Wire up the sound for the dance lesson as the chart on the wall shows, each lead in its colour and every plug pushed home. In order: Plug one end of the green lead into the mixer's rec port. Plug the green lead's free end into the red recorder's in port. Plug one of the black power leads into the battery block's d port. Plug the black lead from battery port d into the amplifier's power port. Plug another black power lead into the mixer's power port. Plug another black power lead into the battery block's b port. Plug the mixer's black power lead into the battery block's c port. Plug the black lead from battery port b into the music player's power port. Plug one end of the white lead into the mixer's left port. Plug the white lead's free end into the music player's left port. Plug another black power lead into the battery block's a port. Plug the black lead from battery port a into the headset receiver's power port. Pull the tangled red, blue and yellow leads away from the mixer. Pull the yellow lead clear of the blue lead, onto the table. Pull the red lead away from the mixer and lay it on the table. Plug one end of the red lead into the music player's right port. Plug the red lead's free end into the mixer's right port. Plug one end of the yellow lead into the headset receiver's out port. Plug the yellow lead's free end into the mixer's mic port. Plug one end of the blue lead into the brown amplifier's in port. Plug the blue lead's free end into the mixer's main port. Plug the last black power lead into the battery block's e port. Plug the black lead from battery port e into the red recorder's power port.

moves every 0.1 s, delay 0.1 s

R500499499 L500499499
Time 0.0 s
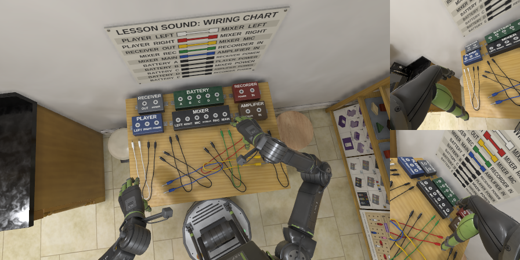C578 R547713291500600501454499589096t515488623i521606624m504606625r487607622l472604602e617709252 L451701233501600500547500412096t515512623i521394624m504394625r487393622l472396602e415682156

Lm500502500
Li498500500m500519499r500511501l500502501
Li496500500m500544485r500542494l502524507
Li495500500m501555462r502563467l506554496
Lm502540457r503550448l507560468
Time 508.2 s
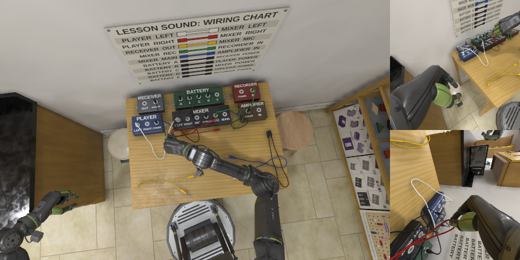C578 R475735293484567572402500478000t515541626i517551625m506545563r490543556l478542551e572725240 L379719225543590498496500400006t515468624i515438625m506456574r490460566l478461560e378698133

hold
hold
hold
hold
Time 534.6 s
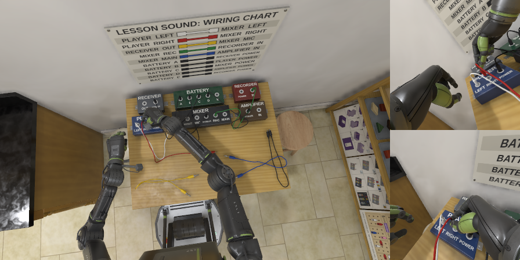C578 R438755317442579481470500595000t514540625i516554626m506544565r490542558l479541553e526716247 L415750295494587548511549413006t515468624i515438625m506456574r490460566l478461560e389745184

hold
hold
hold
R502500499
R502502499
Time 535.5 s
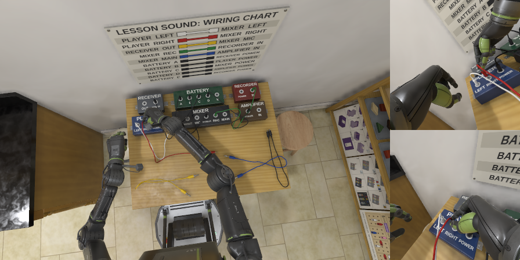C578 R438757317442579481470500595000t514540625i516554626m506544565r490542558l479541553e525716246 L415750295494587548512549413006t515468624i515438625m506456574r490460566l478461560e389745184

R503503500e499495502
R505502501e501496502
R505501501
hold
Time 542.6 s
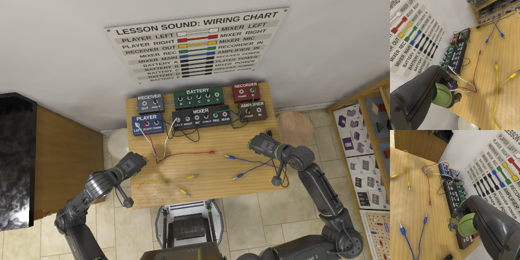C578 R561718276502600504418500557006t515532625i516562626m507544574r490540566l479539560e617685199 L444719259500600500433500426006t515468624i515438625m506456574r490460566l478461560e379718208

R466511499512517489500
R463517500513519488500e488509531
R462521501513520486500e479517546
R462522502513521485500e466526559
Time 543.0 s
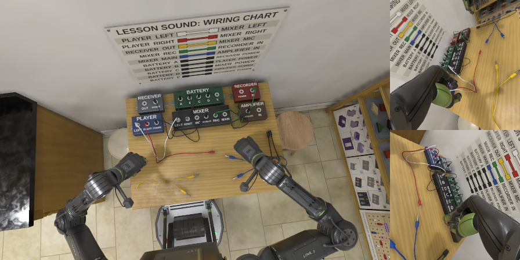C578 R548723276521596517435501576006t515532625i516562626m507544574r490540566l479539560e614687207 L444719259500600500433500426006t515468624i515438625m506456574r490460566l478461560e379718208

R463526503511521485500e452530564
R463530503510520484500
R465533502508520484500
R466536501506519484500e429526543
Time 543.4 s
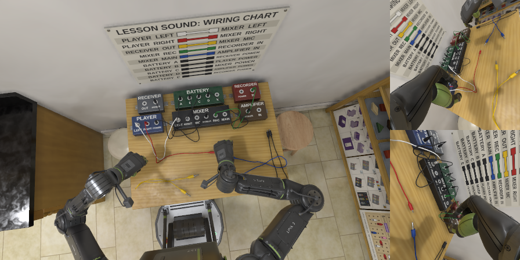C578 R534734279548585522460498592006t515532625i516562626m507544574r490540566l479539560e595699232 L444719259500600500433500426006t515468624i515438625m506456574r490460566l478461560e379718208

R472534500504515486500e438496537
R479530500503511488500e446474532 L500499498
R484527502502510490500e450472525
R486530502501510492500e451488516
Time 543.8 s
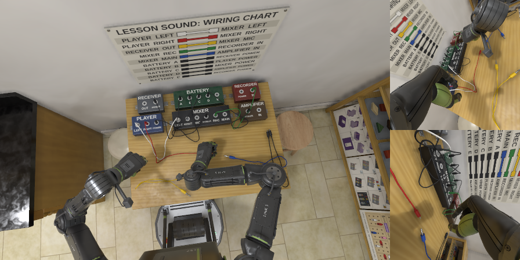C578 R522748279569571515482497598006t515532625i516562626m507544574r490540566l479539560e568700249 L444719259500600500433500426006t515468624i515438625m506456574r490460566l478461560e379718208

R487535501501509493500e456506508
R490533500501506494500e464512503
R494528499500504497500e474508501
R497521499500502499500
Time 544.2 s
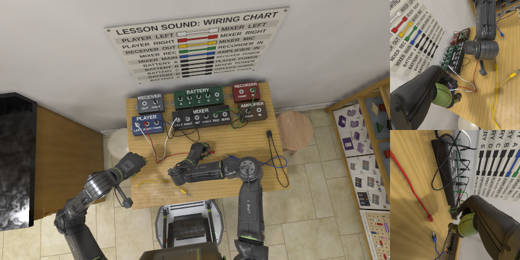C578 R517762280578562507495496600006t515532625i516562626m507544574r490540566l479539560e549699253 L444719259500600500433500426006t515468624i515438625m506456574r490460566l478461560e379718208

R499515499
R501509499
hold
hold
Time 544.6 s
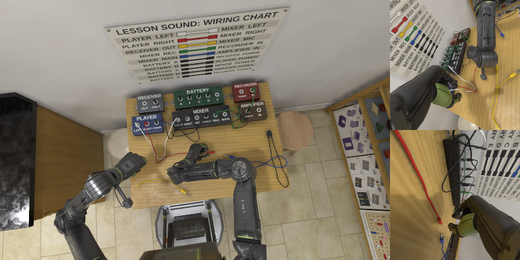C578 R516769280579561505497496600006t515532625i516562626m507544574r490540566l479539560e544702253 L444719259500600500433500426006t515468624i515438625m506456574r490460566l478461560e379718208

hold
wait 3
R502499500
hold
hold
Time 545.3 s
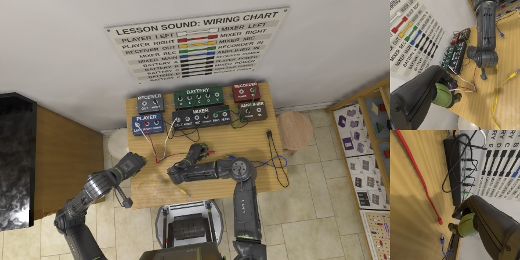C578 R516769280579561505496496600006t515532625i516562626m507544574r490540566l479539560e545702253 L444719259500600500433500426006t515468624i515438625m506456574r490460566l478461560e379718208

R502505499
R503511499
R502515499
R502517499
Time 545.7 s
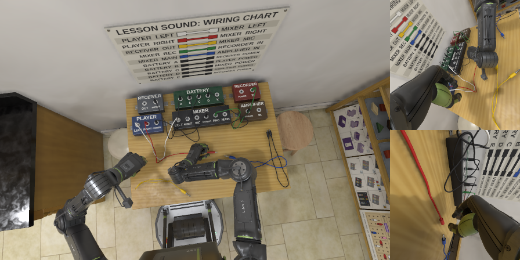C578 R517772280579561505496496600006t515532625i516562626m507544574r490540566l479539560e545704252 L444719259500600500433500426006t515468624i515438625m506456574r490460566l478461560e379718208

R501515498
R501511498
R501508499
R501506499e497503499
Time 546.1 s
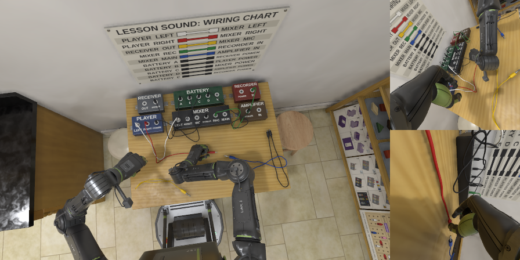C578 R517778280579561505496496600006t515532625i516562626m507544574r490540566l479539560e544708251 L444719259500600500433500426006t515468624i515438625m506456574r490460566l478461560e379718208

R500504499e496500500
R500503500
hold
Rt502500500
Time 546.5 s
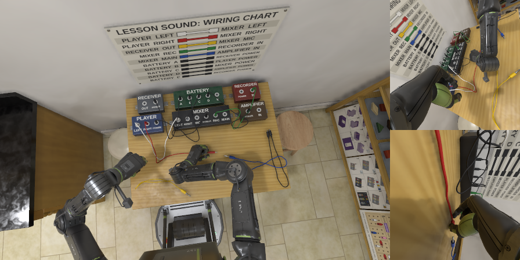C578 R517780280579561505496496600006t513531625i515561626m507544574r490540566l479539560e542709251 L444719258500600500433500426006t515468624i515438625m506456574r490460566l478461560e379718208

hold
Rt503501500i500501500
Rt503506500i501494500
Rt502506500
Rt502507500i501494500
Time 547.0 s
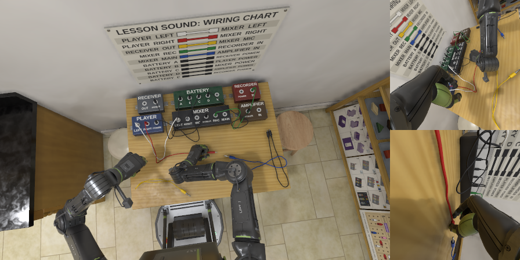C578 R517780280579561505496496600004t513533625i515560626m507544574r490540566l479539560e542709251 L444719258500600500433500426006t515468624i515438625m506456574r490460566l478461560e379718208

Rt501506500i501491499
Rt501506500
Rt501504499
Rt502508498i502488497m500500499r500500499l500500499
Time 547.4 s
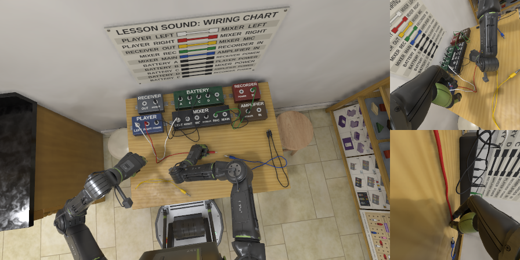C578 R517780281579561506496496600000t514539625i516557627m507544574r490540566l479539560e542709251 L444719259500600500433500426006t515468624i515438625m506456574r490460566l478461560e379718208

Rt502510497i502487496m500500497r500500497l500500498
Ri502487496l500500497
Rm500500497r500500497
Rm500500497l501501498
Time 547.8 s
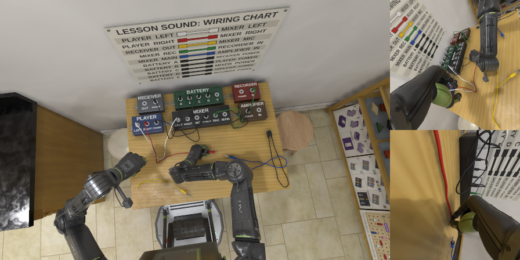C578 R517780281579561506496495600000t514540625i516556627m507544571r490540563l478539557e542709251 L444719259500600500433500426006t515468624i515438625m506456574r490460566l478461560e379718208

Rr500501498
hold
R502501497
R502498497 L502498502500500499500
R501495498m500500499l500500499 L502497504501500499500
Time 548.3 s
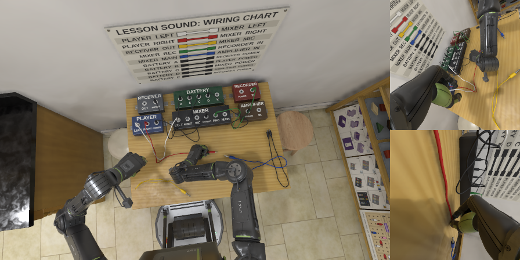C578 R517780280579561506496496600000t514540625i516556627m507544569r490541561l479540556e542709251 L444719259500600500433500426006t515468624i515438625m506456574r490460566l478461560e379718208

R501490500 L503497506502500499500
R501486502500499499500m500500499r500501498l500500499 L503499508502500499500
R500482505500497498500t502508497m500501498l500500499 L503500510502500498500
R498478508500495498500r500501498l500501498 L503501511502500497500
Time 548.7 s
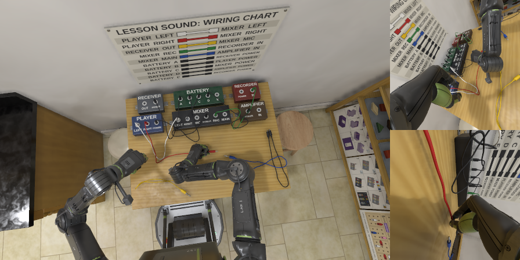C578 R517776281579561506495496600000t514540625i516555627m507544568r490541560l479540555e543707252 L445719262502600503433503426006t515468624i515438625m506456574r490460566l478461560e380719208

R495473514500491497500 L503502512503500497500
R493471520500487495500m500500499 L503503514504500498500
R490471527501484493500e497474505 L504503515504499497500
R487473531502481492500t501510497e494472505 L505504516504499497500
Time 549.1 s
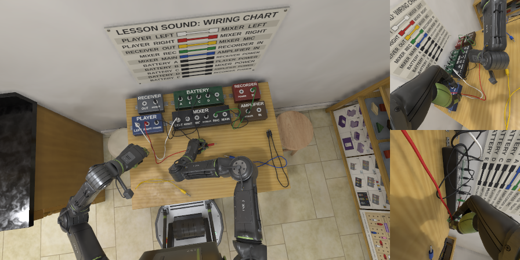C578 R514764289581556519479497598000t514539625i516554626m507545566r490542559l478541553e544699254 L446720269506600507433509426006t515468624i515438625m506456574r490460566l478461560e381720209

R484476532502480492500r500500499e497480503 L505505518504500497500
R483478532503479492500e503490501 L504506519504500496500
R482480532504479492500e505493500 L505505520505500496500
R480483530504479493500m500500501r500500501e505497500 L505507520505500496500
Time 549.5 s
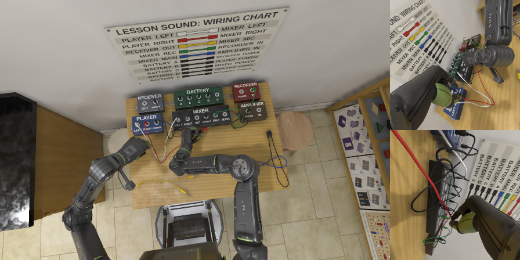C578 R507754305578545545451499587000t514540625i516555626m507544565r490542558l478541553e543690255 L447723278512599513435517426006t515468624i515438625m506456574r490460566l478461560e384723209

R479486527505480494500l500499501e503497500 L505507520505499496500
R480488524505481494500m500500502 L505507520505499496500
R483489519504484495500r500500501 L505506519505500496500
R487493513503488498500l501500501e502500500 L504508519504500496500
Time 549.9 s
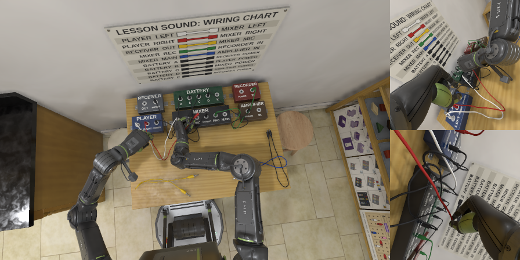C578 R497748318566534568428500570000t514540625i516555626m507544567r490542559l478540554e544688255 L449726287517597519436526428006t515468624i515438625m506456574r490460566l478461560e387726210

R493492506498495502500e511505499 L505507519505500496500
R499490501493501506500e513501499 L505507520505499497500
R502490500489504510500t502509498m500500499r499500499l500500499e512493499 L505508520505499497500
R502490501486506514500m500500498e509490500 L505508519505500496500
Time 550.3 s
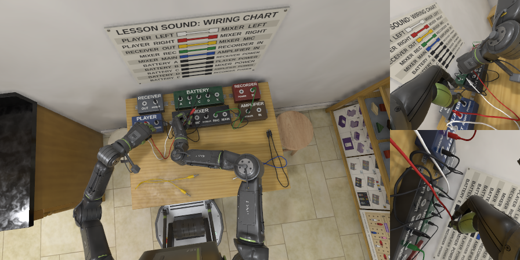C578 R494745320560540569425501566000t514540625i516555626m507544567r490542560l479540554e547688255 L451730297523594526438534429006t515468624i515438625m506456574r490460566l478461560e391729211

R502491502483507517500 L505508519505500496500
R501491501480508520500t501509497l500501499 L504509519504499496500
R502488503479509522500i502488496r500501499 L505505520505499496500
R504493502479510524500i502489496 L505509519505500497500
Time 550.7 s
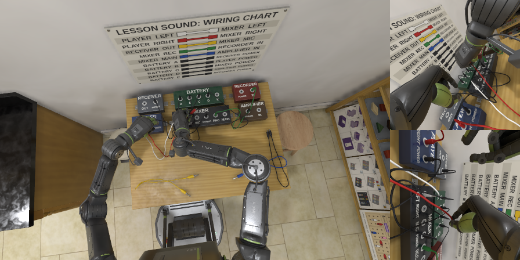C578 R494742321551572547433500574000t514540625i516555626m507544566r490542559l478541553e553684255 L453734306528591532441543432006t515468624i515438625m506456574r490460566l478461560e395732213

R504495502480510525500 L505510519505500497500
R504496502481509526500e515503497 L504510519504500496500
R504497502482509527500e514507497 L504509518504499496500
R505498502482510527500t501509497i502487496 L504509518505499496500
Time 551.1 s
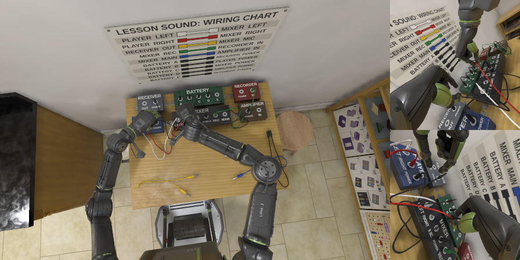C578 R494742321523596516444499583000t515540625i516555626m507544566r490543558l478541553e560684253 L455738315533587537443550434006t515468624i515438625m506456574r490460566l478461560e400733215

R506502501483510528500t501508497i502488496 L504510517504500497500
R506504501485510528500 L503510515504500497500
R505505501487509527500t501509497i502488496 L503507514504499497500
R504507500488508526500i502489497 L503508512503499498500
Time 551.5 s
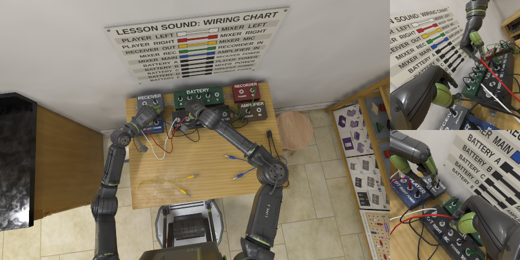C578 R495743321482598492457500590000t515540625i516555626m507544566r490543558l478541553e568691250 L457743323537582543446557437006t515468624i515438625m506456574r490460566l478461560e406732217

R504509499490508523500 L502507510503500498500
R503510499492507520500 L502508508
R502511499494505516500 L501508507502500499500
R501512499496503511500 L501507505502500499500
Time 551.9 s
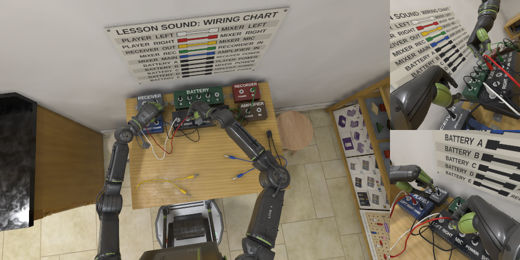C578 R495747321450585482467500594000t515539625i517554626m507544566r490543558l478541553e573701246 L458747328539580545448560439006t515468624i515438625m506456574r490460566l478461560e411732219

R500512498498502507500e499511497 L501506503
R499510498499502504500 L500505501501500499500
R500505498 L499503500
hold
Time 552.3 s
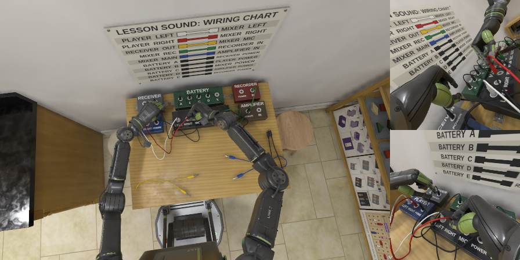C578 R495752321441579481470500595000t515539625i517554626m507544566r490543558l478541553e574707244 L458750330540579547449562440006t515468624i515438625m506456574r490460566l478461560e414732220

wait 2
R499499499
hold
R499501498
R499504498
R498506499
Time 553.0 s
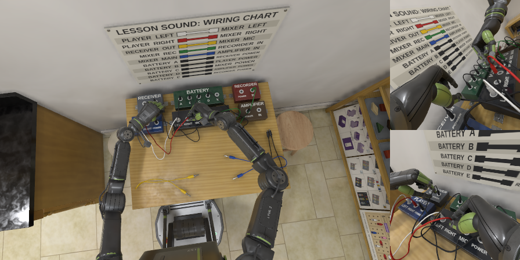C578 R495753321441579481470500595000t515539625i517554626m507544566r490543558l478541553e573707244 L458750330540579547449562440006t515468624i515438625m506456574r490460566l478461560e414732220

R497505501
R494503502
R492500502
R494499502
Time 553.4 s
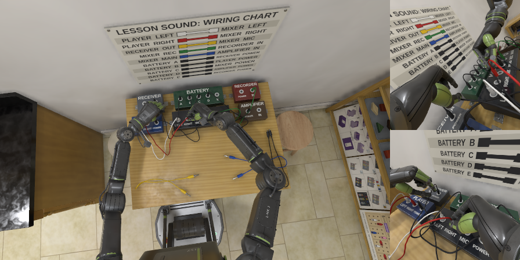C578 R494755322441579481470500595000t515539625i517554626m507544566r490543558l478541553e571709245 L458750330540579547449562440006t515468624i515438625m506456574r490460566l478461560e414732220

R496498501
R498498500
hold
hold
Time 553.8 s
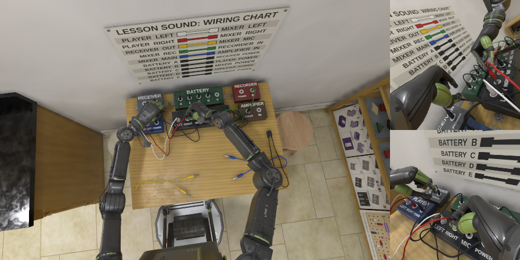C578 R492755323441579481470500595000t515539625i517554626m507544566r490543558l478541553e569709246 L458750330540579547449562440006t515468624i515438625m506456574r490460566l478461560e414732220

hold
hold
R499498498
hold
R499498498
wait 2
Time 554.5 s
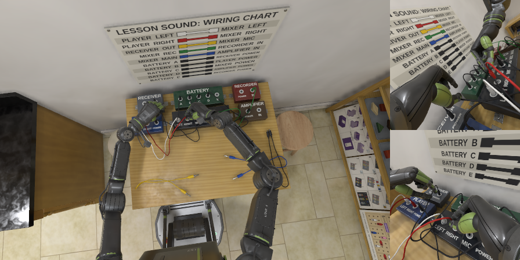C578 R491755323441579481470500595000t515539625i517554626m507544566r490543558l478541553e569709246 L458750330540579547449562440006t515468624i515438625m506456574r490460566l478461560e414732220

hold
R500499499 L502499494500495500500
L504499488500490500500
R500499499 L506499483500487500500
L509498480500485500500e500520479
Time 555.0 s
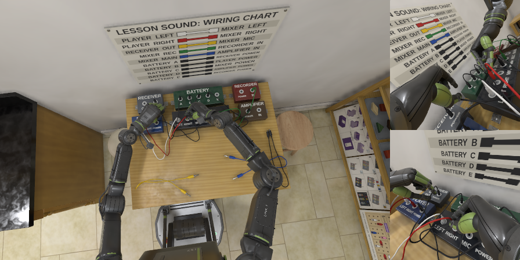C578 R492755323441579481470500595000t515539625i517554626m507544566r490543558l478541553e569709246 L459750328536579549453561437006t515468624i515438625m506456574r490460566l478461560e412735217

R500499499 L511497478500483500500e512524477
L511496479501482500500
L509497480501482500500
R501499499 L508499480500482500500e544522476
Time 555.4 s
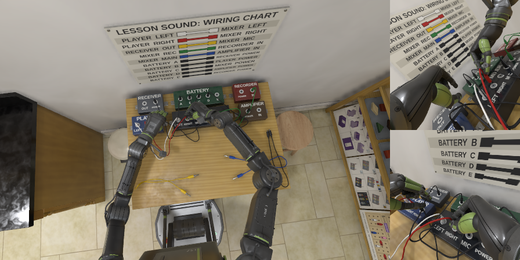C578 R492755323441579481470500595000t515539625i517554626m507544566r490543558l478541553e569709246 L463750320524579557469562428006t515468624i515438625m506456574r490460566l478461560e418746206

L507500481499483500500e537515480
R500499500 L505499485500485500500e528509485
L503499489500490500500e518504491
L501500494500495500500e508501497
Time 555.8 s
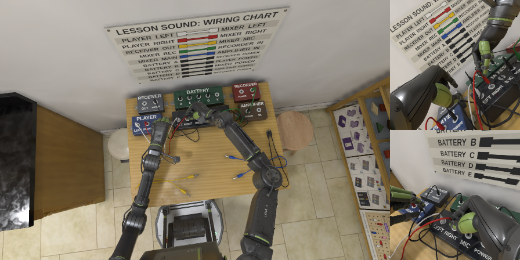C578 R492755323441579481470500595000t515539625i517554626m507544566r490543558l478541553e569709246 L466749313510579561488562422006t515468624i515438625m506456574r490460566l478461560e434754197

Le503499500
hold
hold
R500500498 L500499499
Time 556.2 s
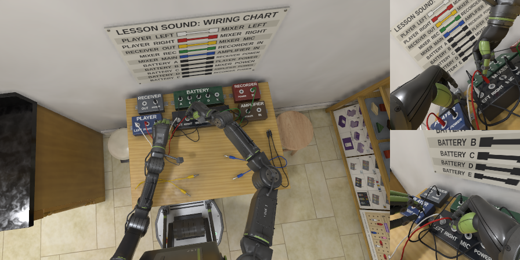C578 R492755324441579481470500595000t515539625i517554626m507544566r490543558l478541553e568709246 L467750311507579561492562422006t515468624i515438625m506456574r490460566l478461560e436754195

R500501499
R499502499
R499502499
R499502499
